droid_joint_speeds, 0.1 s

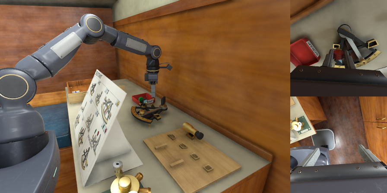R joints 12 -12 5 94 -19 95 -10, 300 -352 395, 0 0 -100, 0 -100 0, 110. L joints 29 49 5 53 -23 70 -33, 560 497 111, 0 0 -100, -23 -97 -1, 29. Torso joints 583. Base. Camera 365 -324 406, 17 92 -34, 98 -19 -3

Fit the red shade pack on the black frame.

[0.00, 0.00, 0.00, 0.00, 0.00, 0.00, 0.00, 0.00, 0.08, 0.14, -0.01, -0.05, 0.01, -0.09, -0.08, 1.00, 0.000, 0.000, 0.000, 0.00]
